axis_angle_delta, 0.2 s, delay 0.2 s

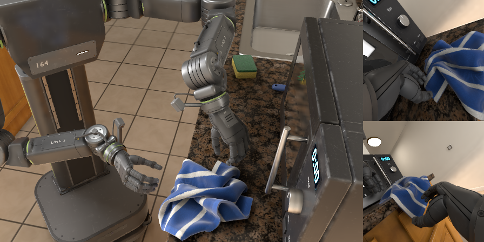R 521 66 862, 66 72 -21, 75 -62 24, 47, tips 13 10 104, 18 69 106, 3 69 105, -10 70 102, -23 71 92. L 631 186 963, 0 0 -100, -99 -16 0, 25, tips 13 -21 105, 18 -58 105, 3 -58 105, -10 -59 102, -23 -61 92. Camera 1014 -197 1545, -61 42 -67, 55 83 2

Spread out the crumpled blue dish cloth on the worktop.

right position: 0.5 1.2 -2.0; rotation: 0.68 0.32 -0.66 18.4; gripper: 4.7; thumb: 0.0 0.0 0.0; index: 0.0 0.0 0.0; middle: 0.0 0.0 0.0; ring: 0.0 0.0 0.0; little: 0.0 0.0 0.0
left position: 0.2 -0.1 -0.2; rotation: -0.21 0.62 0.75 0.2; gripper: 2.5; thumb: 0.0 0.0 0.0; index: 0.0 0.0 0.0; middle: 0.0 0.0 0.0; ring: 0.0 0.0 0.0; little: 0.0 0.0 0.0
